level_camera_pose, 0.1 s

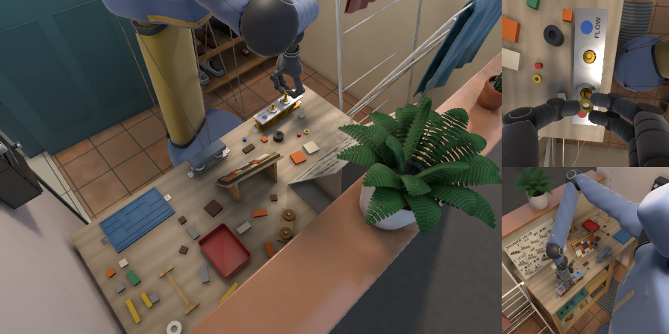R 154 899 956, 3 100 -3, -67 4 74, 13, tips 0 -19 158, 15 16 160, -15 16 160. Base. Camera 1009, 0 84 55, 100 -1 0
R538725489503600497433504574013t500500500i500500500m500500500 B500500500

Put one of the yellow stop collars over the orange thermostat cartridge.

R537725488503600497433504574000t500503499i500496498m500496498
